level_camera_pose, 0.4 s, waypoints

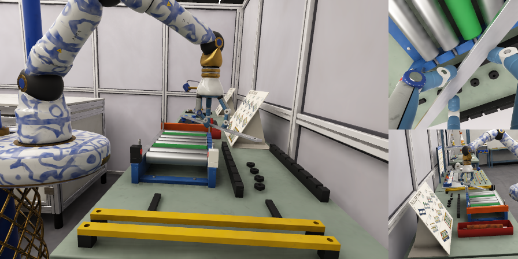R 51 126 755, 1 100 0, 88 -1 48, 57, tips 0 -3 144, 46 28 147, -46 28 147. Base. Camera 286, 1 19 98, 100 -4 0
R513532439501600500588499548057t500500500i500500500m500500500 B500500500

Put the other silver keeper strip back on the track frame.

R514533466500600501600500501043t500510494i498492499m502492499
